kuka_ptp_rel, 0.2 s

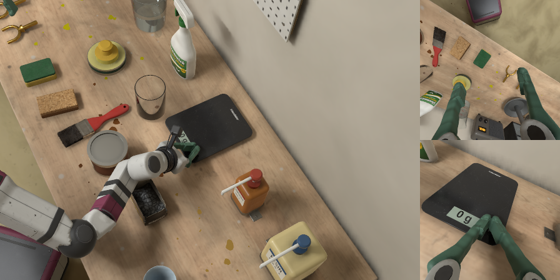R joints -14 59 90 18 -33 -127, 414 -628 36, 70 -41 -59, -51 -86 0, 0. L joints 110 1 9 -156 111 -154, 523 -49 306, 0 0 -100, 0 100 0, 100. Torso joints 780. Camera -233 -761 1293, 48 7 -87, 26 -96 7

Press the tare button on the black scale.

R: PTP_REL {A1 -1.90, A2 1.91, A3 1.29, A4 0.55, A5 1.43, A6 0.90}
R: GRIP(40.0)
L: PTP_REL {A1 -1.12, A2 -0.04, A3 2.51, A4 -0.10, A5 1.34, A6 0.61}
